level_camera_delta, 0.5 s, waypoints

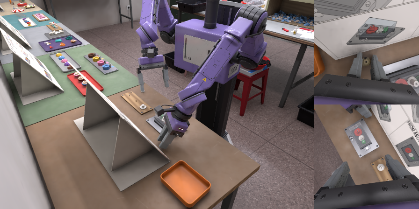R -20 471 792, 12 91 -40, -96 0 -28, 94. L 11 579 578, -45 89 -8, -18 0 98, 25. Base. Camera 601, -1 58 81, 100 2 0

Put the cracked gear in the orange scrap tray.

R500500500 L500478498500500500475 B500500501
